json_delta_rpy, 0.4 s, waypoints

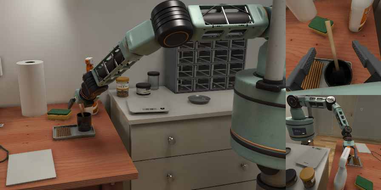R 659 425 99, 79 -14 -59, -17 -99 1, 80. Camera -475 1038 508, 73 -62 -28, -64 -76 0

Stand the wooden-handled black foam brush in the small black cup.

{"arm": {"position": {"x": -54.6, "y": 11.8, "z": 63.6}, "rotation": {"roll": 0.0, "pitch": -0.1, "yaw": 0.0}}}
